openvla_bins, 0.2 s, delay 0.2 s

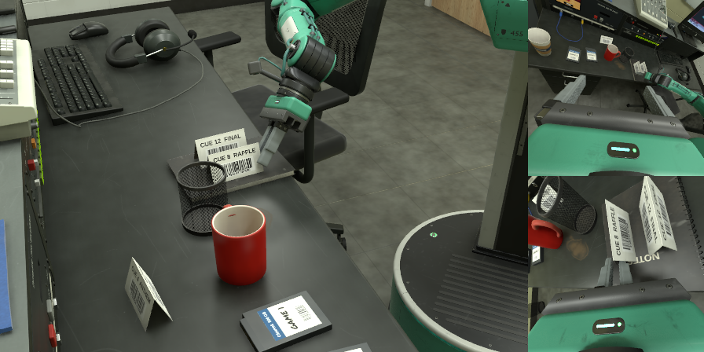R -3 -33 1173, -45 89 -4, -37 -15 92, 12. L 389 -199 736, -81 46 35, -15 -75 64, 110. Camera 1385, -4 -84 -54

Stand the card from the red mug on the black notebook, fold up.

143 115 128 128 128 128 28 128 128 128 128 128 128 255
